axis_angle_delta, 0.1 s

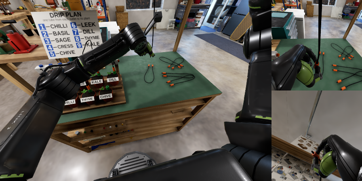R 513 -144 729, 97 26 0, 0 1 100, 2, tips 18 33 107, 19 55 109, 6 45 62, -10 43 56, -22 42 51. L 566 -209 250, 11 -66 -75, -99 -15 -2, 3, tips 18 -33 107, 19 -58 109, 7 -43 71, -10 -40 63, -21 -39 57. Base. Camera 100 -19 493, 65 -14 -74, -21 -98 0

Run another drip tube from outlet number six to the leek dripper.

right position: 0.0 0.0 0.0; gripper: 0.0; thumb: -0.2 0.5 -0.4; index: 0.2 -1.1 -0.7; middle: 0.0 0.0 0.1; ring: 0.0 0.0 0.0; little: 0.0 0.0 0.0
left position: 0.0 0.0 0.0; gripper: 1.0; thumb: 0.0 0.5 0.1; index: -0.1 -0.4 -0.1; middle: 0.0 0.0 0.0; ring: 0.0 0.0 0.0; little: 0.0 0.0 0.0
